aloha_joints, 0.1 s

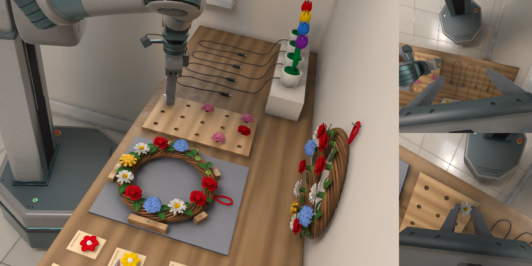R joints -59 142 43 138 -92 55 -89, 415 -212 22, 0 0 -100, 0 100 0, 37. L joints 122 16 -86 107 -57 93 -87, 441 -10 313, 0 0 -100, 0 100 0, 128. Torso joints 584. Camera 346 -1194 728, 14 75 -65, 99 -8 12
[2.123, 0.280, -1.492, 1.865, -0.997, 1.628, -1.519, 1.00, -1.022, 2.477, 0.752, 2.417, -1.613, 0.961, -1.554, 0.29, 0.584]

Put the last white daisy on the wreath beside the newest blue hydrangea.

[2.123, 0.280, -1.493, 1.865, -0.997, 1.628, -1.519, 1.00, -1.021, 2.477, 0.752, 2.416, -1.612, 0.961, -1.555, 0.19, 0.584]
